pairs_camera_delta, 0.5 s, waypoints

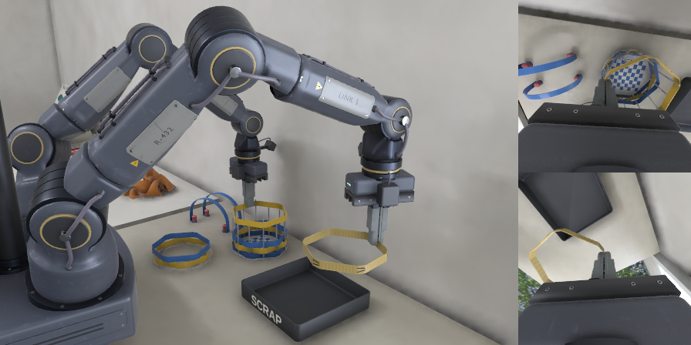R 212 118 850, 1 95 30, 98 -6 17, 0. L -28 81 1284, 2 95 31, 63 23 -74, 1. Base. Camera 576, -1 -95 -31

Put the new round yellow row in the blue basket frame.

R: position x=+0 y=+0 z=+0 grip=-1 | L: position x=+0 y=+37 z=+12 rotation rx=+0.0 ry=-0.1 rz=+0.0 | base forward=+0 left=+0 turn_left=+0.0
